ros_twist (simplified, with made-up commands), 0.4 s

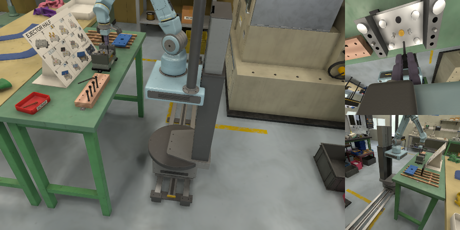R 463 -32 966, 0 0 -100, 2 -100 0, 10. Base. Camera -99 1322 1597, 9 -77 -63, -99 -15 4

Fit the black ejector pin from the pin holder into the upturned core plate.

twist: {linear: {x: 0.001, y: 0.000, z: -0.006}, angular: {x: 0.00, y: 0.00, z: 0.00}}
gripper: {position: 0.000}
cmd_vel: {linear: {x: 0.000, y: 0.000}, angular: {z: 0.000}}
